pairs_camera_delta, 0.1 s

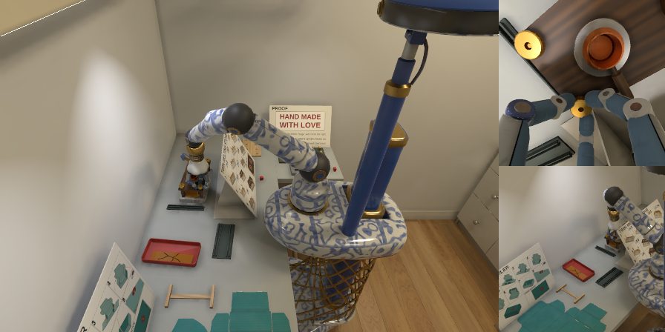R -220 86 1325, -1 79 61, 92 -23 31, 18, tips 0 -17 145, 15 4 145, -12 14 145. Base. Camera 993, 1 -78 -62

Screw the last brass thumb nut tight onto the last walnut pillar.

position x=+1 y=+0 z=-1 rotation rx=+0.2 ry=+11.3 rz=+8.5 grip=-15 thumb thumb_x=+0 thumb_y=+15 thumb_z=-8 index index_x=-21 index_y=+0 index_z=-9 middle middle_x=+12 middle_y=-24 middle_z=-12 | base forward=+0 left=+0 turn_left=+0.0
